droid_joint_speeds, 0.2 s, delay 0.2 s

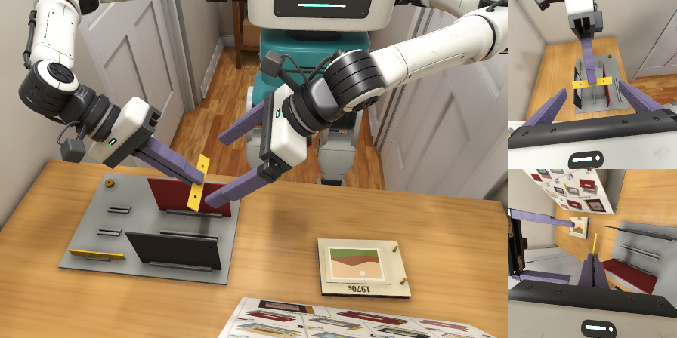R joints 106 56 -110 78 144 -73 12, 523 -222 208, 0 69 -72, 0 -72 -69, 2. L joints 102 8 -98 68 -49 51 139, 523 -170 244, 0 -71 -70, -100 0 1, 128. Torso joints 373. Base. Camera 902 -75 686, -65 -7 -76, -8 100 -2

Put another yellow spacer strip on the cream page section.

[0.00, 0.00, 0.00, 0.00, 0.00, 0.00, 0.00, 1.00, -0.01, -0.01, 0.00, -0.01, -0.01, -0.01, 0.00, 0.00, 0.000, 0.000, 0.000, 0.00]
